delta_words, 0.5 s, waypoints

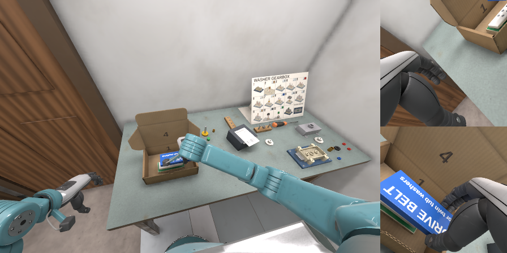R -28 510 323, 1 100 0, -21 0 98, 50, tips 16 14 124, 21 80 125, 4 80 125. L -340 496 152, 0 100 0, 5 0 -100, 73, tips 15 -3 124, 21 -90 125, 4 -91 125. Base. Head -12 45. Camera 627, 0 71 70, 100 0 0

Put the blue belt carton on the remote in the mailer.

R left 35 down 66 away 18 tipaway 0 close 15t501513498i500492499m500495500 L right 0 open 1t500499500i500500500m500500500 B500500500 E499500
